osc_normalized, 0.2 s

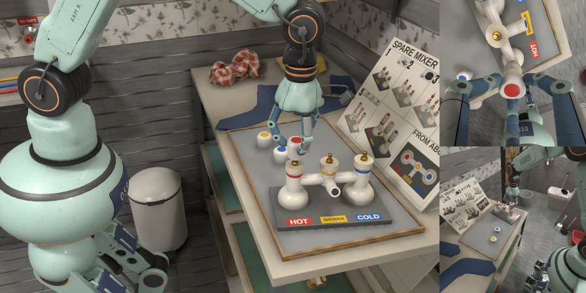R 495 -97 187, 0 0 -100, -75 -66 0, 37, tips 0 -27 146, 23 13 146, -22 13 146. Base. Camera 366 -806 645, -4 84 -54, 100 1 -6

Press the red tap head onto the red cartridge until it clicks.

[-0.002, 0.001, -0.057, 0.000, 0.000, 0.000, 0.69, 0.000, 0.000, 0.000, 0.000, 0.000, 0.000, 0.000, 0.000, 0.000, 0.000, 0.000, 0.000]
